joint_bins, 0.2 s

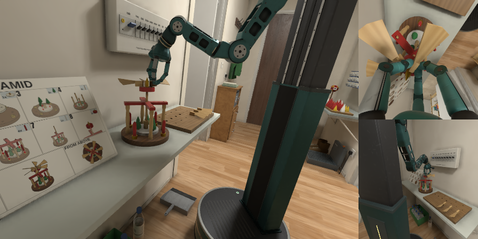R joints 6 19 94 -20 -79 -133, 555 -66 1013, 15 15 -98, -62 78 3, 6, tips 0 -20 152, 5 3 152, -6 4 152. Torso joints 842. Base. Camera 605 722 1112, -20 -92 -32, -98 18 9

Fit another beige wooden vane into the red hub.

139 128 127 161 144 81 0 128 128 128 128 128 128 128 128 128 128 128 128 128
